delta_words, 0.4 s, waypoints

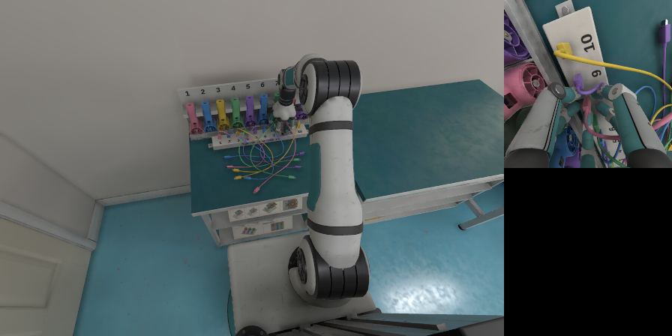R 140 712 712, 0 100 0, -87 0 -49, 28, tips 0 -22 146, 21 -7 146, 13 18 146, -13 17 146, -21 -7 146. Base. Head -10 56. Camera 756, 0 83 56, 100 0 0

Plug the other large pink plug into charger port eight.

R up 1 close 3t500502499i497501498m497496498r503498498l505501497 B500500500
